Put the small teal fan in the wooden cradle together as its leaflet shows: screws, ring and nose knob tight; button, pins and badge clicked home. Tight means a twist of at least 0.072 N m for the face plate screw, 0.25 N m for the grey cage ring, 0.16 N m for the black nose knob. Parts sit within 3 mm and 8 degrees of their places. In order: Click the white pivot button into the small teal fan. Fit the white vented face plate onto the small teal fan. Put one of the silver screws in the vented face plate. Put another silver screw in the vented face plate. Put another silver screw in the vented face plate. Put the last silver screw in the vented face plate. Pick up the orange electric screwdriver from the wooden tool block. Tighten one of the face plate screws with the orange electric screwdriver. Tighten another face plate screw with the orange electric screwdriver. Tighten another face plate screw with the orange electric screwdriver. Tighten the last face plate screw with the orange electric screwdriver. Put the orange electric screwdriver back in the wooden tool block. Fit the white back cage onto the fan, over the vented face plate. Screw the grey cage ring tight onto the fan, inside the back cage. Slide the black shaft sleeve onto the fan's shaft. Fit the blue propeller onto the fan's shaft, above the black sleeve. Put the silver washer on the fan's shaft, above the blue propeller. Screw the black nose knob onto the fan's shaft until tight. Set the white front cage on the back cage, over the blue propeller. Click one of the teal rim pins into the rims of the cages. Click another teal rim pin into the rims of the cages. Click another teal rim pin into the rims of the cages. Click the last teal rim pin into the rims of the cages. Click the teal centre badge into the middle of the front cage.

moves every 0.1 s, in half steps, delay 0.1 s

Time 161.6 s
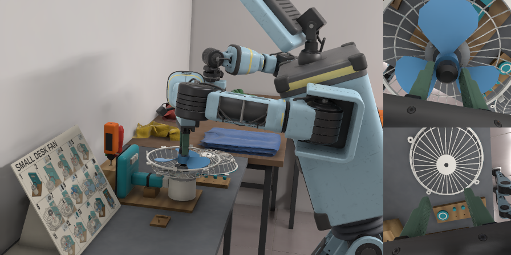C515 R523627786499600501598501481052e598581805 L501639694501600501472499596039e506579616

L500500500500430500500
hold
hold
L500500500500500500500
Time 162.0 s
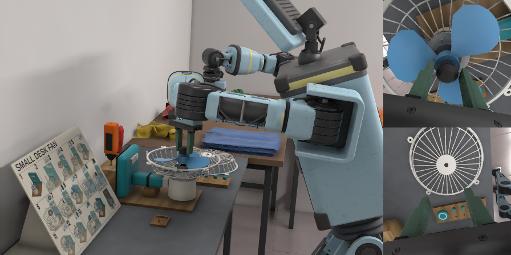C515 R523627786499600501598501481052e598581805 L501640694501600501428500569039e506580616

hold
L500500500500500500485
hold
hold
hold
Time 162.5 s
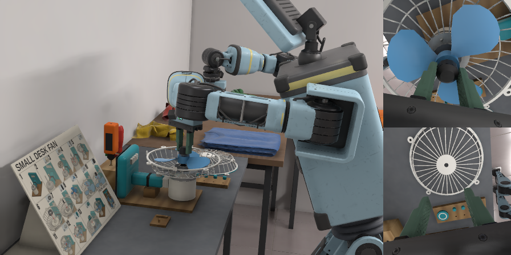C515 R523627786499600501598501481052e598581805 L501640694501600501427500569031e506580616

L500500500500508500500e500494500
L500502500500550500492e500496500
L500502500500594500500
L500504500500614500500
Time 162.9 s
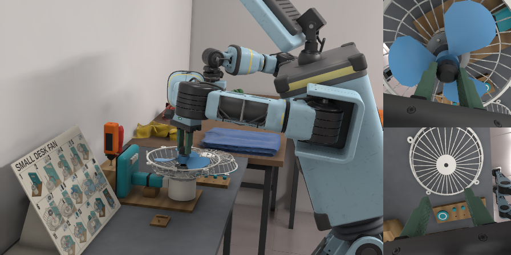C515 R523627786499600501598501481052e598581805 L501640694501600501447500585031e506579617

L500504500500618500500e500506500
L500502500500620500500
L500502500500620500500
L500502500500618500500e500506500
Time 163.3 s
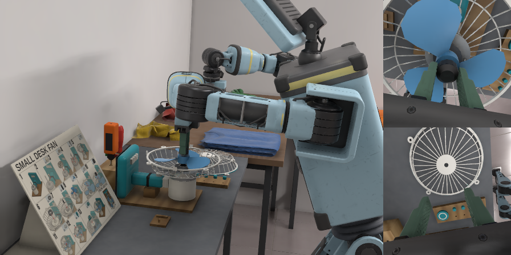C515 R523627786499600501598501481052e598581805 L502640694501600501532499595031e506581616

L501502502500618500500
L501502502500620500500
L501502502500620500500e500504500
L501502502500618500500
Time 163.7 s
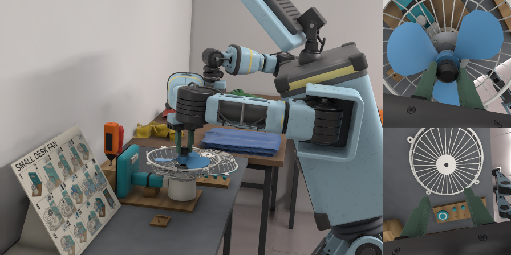C515 R523627786499600501598501481052e598581805 L501640694501600500594499535031e505582616

L501502502500618500500
L501502502500620500500e499502498
L501502502502620499500
L501502502502618499500
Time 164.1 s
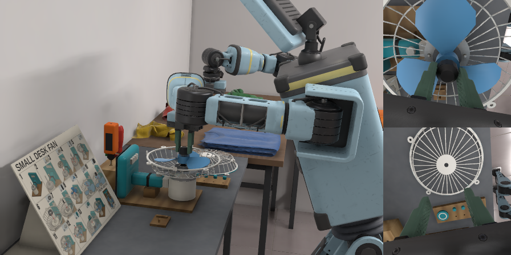C515 R523628786499600501598501481052e598581805 L501640694501600500586499449031e505583616

L503502501501618502500e500502500
L503502501501620502500
L503502501500620500500
L503502501500618500500e500502500
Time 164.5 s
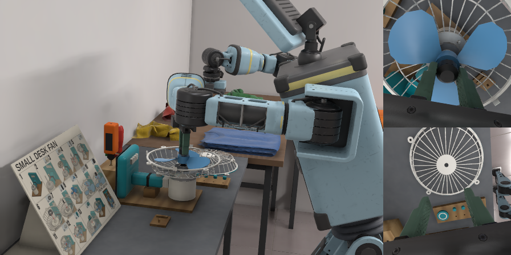C515 R523627786499600501598501481052e598581805 L501640694500600500514500401031e505583616

L503502501502618499500
L503502501500618500500
L502502499500618500500e500500500
L502502499499620498500
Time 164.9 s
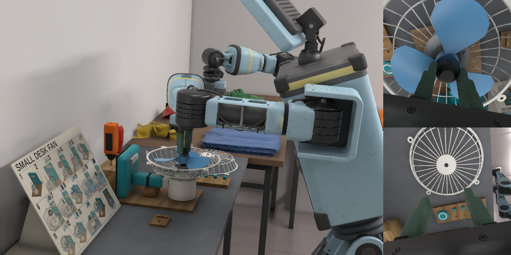C515 R523627786499600501598501481052e598581805 L501640694500600501433501426031e505584616

L502502499500612500500
L502502499500570500500
hold
L502502499500504500500
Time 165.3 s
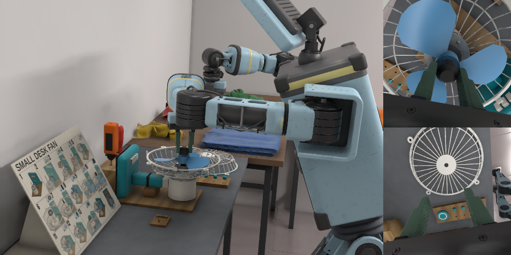C515 R523628786499600501598501481052e598581805 L501640694500600501402501481031e505585616

hold
hold
L502502499500500500510
L502502499500500500508
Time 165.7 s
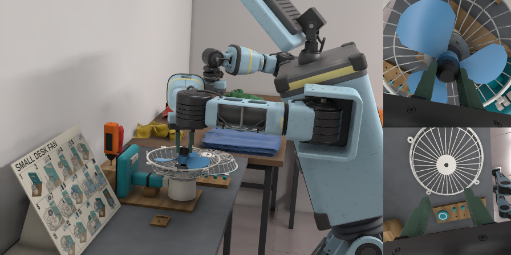C515 R523627786499600501598501481052e598581805 L501640694500600501402501482031e505585616

hold
hold
L498500501500490500500
L500500500500450500500e500492500
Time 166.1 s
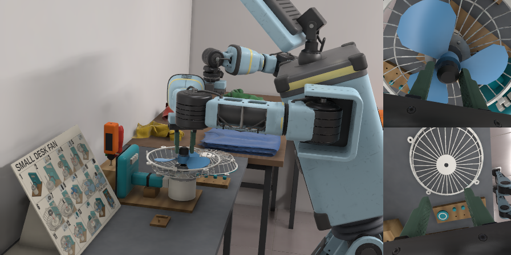C515 R523627786499600501598501481052e598581805 L502640694501600501402501481039e505585616

L500498500500406500500
L500498500500386500500
L500500500499382498500e500496500
L500500500499382498500
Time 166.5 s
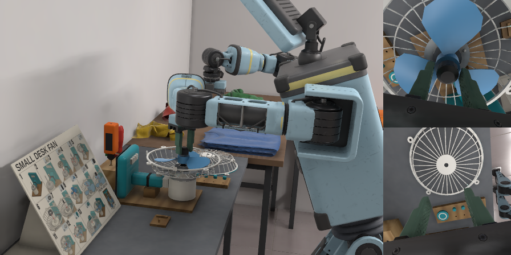C515 R523627786499600501598501481052e598581805 L502640694501600501436501423039e505584616

L500500500500382500500
L500500500500382500500e500496500
L500500500500382500500
L500500500500380500500
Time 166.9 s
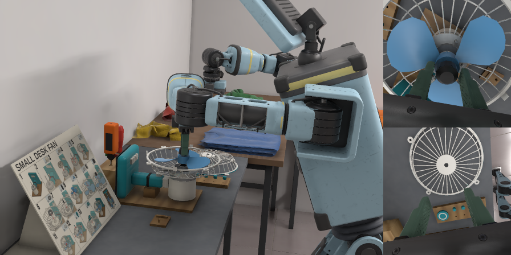C515 R523627786499600501598501481052e598581805 L501640694501600501519501402039e505584616

L500500500500380500500e500496500
L500500500500382500500
L500500500500382500500e501492502
L500500500499382498500
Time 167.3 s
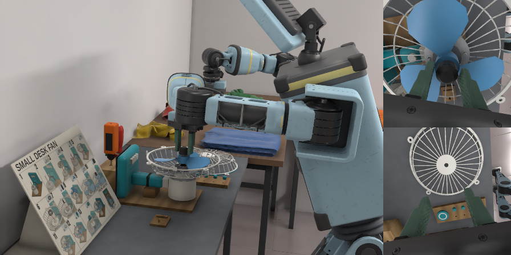C515 R523627786499600501598501481052e598581805 L502640694500600501588500453039e505583616

L500498500500382500500
L500502500500380500500e501496502
L500500500500382500500
L500500500502382499500
